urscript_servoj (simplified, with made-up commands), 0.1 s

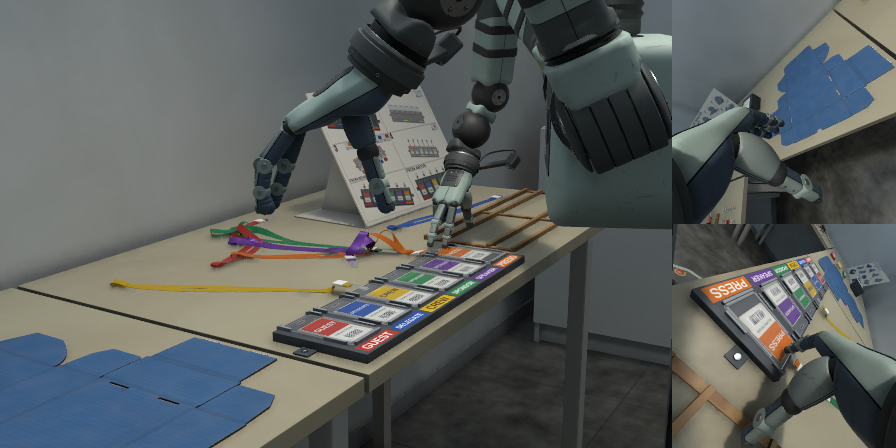R joints 150 39 -48 128 -30 -24 -119, 270 -353 30, -2 -4 -100, 37 93 -4, 81, tips 11 -23 97, 15 87 105, 4 120 94, -8 34 55. L joints 155 2 -86 120 -71 -21 -35, 327 456 271, 0 0 -100, -100 0 0, 81, tips 13 10 103, 18 -89 104, 3 -90 105, -11 -90 102. Torso joints 664. Base. Camera 174 1155 427, 20 -95 -24, -98 -20 -2
right: servoj([2.6139, 0.6767, -0.8447, 2.2384, -0.5312, -0.4118, -2.0831])
right: rq_move(0)
right: set_thumb([0.011, -0.023, 0.097])
right: set_index([0.015, 0.087, 0.105])
right: set_middle([0.004, 0.120, 0.094])
right: set_ring([-0.008, 0.034, 0.055])
left: servoj([2.6985, 0.0377, -1.4973, 2.1001, -1.2385, -0.3669, -0.6098])
left: rq_move(0)
left: set_thumb([0.013, 0.010, 0.103])
left: set_index([0.018, -0.089, 0.104])
left: set_middle([0.003, -0.090, 0.105])
left: set_ring([-0.011, -0.090, 0.102])
set_torso([0.664])
set_base([0.000, 0.000, 0.0000])

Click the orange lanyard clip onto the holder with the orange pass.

right: servoj([2.6276, 0.6536, -0.8433, 2.2402, -0.5286, -0.4229, -2.0645])
right: set_thumb([0.011, -0.024, 0.097])
left: servoj([2.6992, 0.0368, -1.4980, 2.1008, -1.2388, -0.3673, -0.6102])
set_base([0.000, 0.000, -0.0002])
